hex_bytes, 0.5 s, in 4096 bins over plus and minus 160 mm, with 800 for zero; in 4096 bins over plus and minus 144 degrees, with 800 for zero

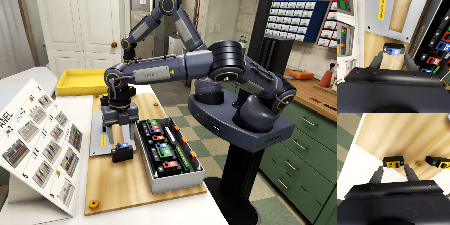R -208 424 1211, 0 100 0, -52 0 -85, 60. L -141 424 618, 0 100 0, 90 0 44, 60. Base. Camera 532, 3 45 89, 100 -6 0

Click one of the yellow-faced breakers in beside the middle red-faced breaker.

80080080080080080073F7F07FE98B80080080073F800800800
